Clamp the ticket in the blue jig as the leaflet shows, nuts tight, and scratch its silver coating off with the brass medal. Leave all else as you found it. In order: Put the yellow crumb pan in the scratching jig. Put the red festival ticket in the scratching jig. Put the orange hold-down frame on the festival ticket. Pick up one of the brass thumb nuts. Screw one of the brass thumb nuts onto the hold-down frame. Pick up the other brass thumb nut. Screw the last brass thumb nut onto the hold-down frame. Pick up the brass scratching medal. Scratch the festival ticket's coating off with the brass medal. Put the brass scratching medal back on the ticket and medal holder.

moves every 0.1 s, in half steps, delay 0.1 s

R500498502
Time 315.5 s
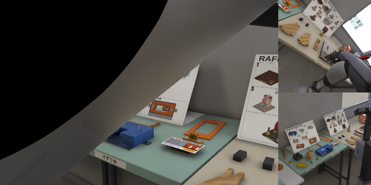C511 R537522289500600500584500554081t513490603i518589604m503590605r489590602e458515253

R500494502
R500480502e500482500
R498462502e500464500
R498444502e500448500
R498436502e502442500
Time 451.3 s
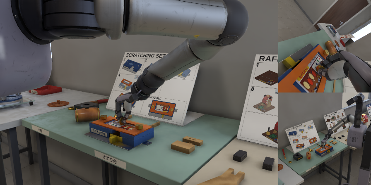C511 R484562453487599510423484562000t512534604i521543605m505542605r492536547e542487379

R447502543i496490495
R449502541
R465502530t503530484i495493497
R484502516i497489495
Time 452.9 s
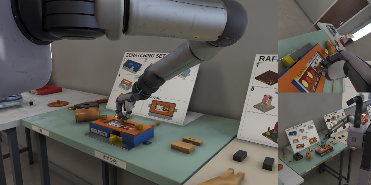C511 R485562454487599510423484562000t512534604i522543605m505542605r492536547e542488379

R447502543i494491495e475496562
R449502541e474500558
R465502530
R486502517t504530483i498486493
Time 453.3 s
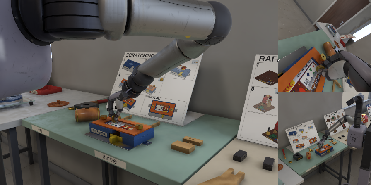C511 R476562461488599510423484562000t512535604i518545605m505542605r492536547e538487389

R511502493
R531502475
R544502463t503528484i500484492
R549502457
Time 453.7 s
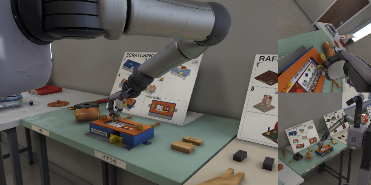C511 R478562460488599510423484562000t513535604i516545605m505542604r492536547e538488389

R551502455
R549502457
R533502469
R518502484t501529484m498483489
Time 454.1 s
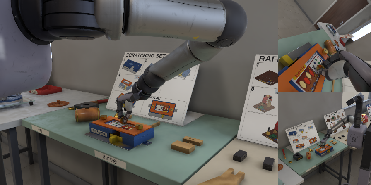C511 R487562453488599510424484562000t514535604i517545605m505541604r492536547e542488379

hold
hold
hold
R502484496
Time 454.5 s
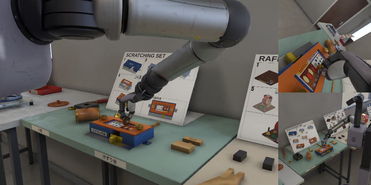C511 R488562452487599510423484562000t513535604i517545605m505541605r492536547e543488377

R505466494
R513456489
R522458484t500529483
R528468481
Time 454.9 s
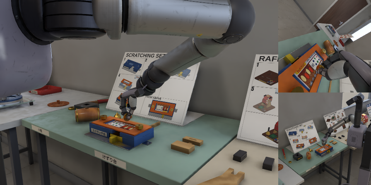C511 R490557451488599510423484562000t513534604i517545605m505541605r492536547e543486374

R526476483
R517488488
hold
hold
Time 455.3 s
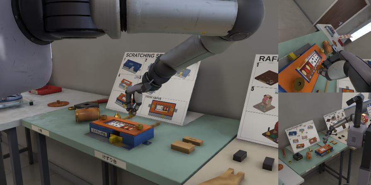C511 R494553448488599510423484562000t513534604i517545605m505541605r492536547e545485369

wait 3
Rt499529484i499485493m498484489
Re502486504
Re501476512
hold
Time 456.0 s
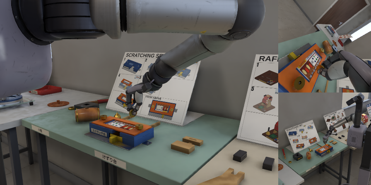C511 R494553448487599510423484562000t513534604i517545605m505541605r492536547e545485369

Ri499484492
hold
R500498500t499530483i499485493
R515498494500510498500i497489495
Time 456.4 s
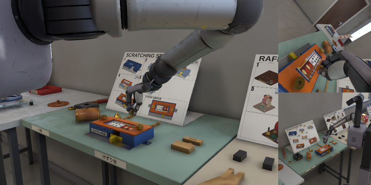C511 R494553448488599510423484562000t513534604i520544605m505542605r492536547e544482370

R536500488500520498500
R559500478500538498500i499486493m498483488
R573502472500552500500
R578502470500562500500i498488494
